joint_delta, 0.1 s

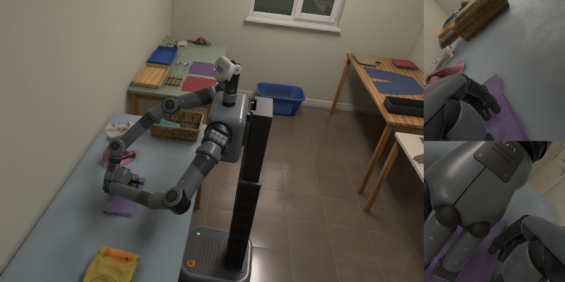R joints 82 2 -124 36 -6 38 95, 565 181 844, 0 0 -100, -2 100 0, 42, tips 17 18 123, 26 76 124, 6 76 124, -15 76 121. L joints 21 56 -40 88 -83 60 106, 470 175 843, 0 -1 -100, -10 99 -1, 42, tips 17 -17 123, 26 -76 125, 6 -76 125, -15 -76 121. Torso joints 712. Base. Camera -18 1423 2098, 7 -82 -57, -98 -15 9

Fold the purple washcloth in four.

R499499500499500497500501t500500500i500500500r500500500 L499499499499499497499500t500500500i500501500m500500500r500500500 B500500500
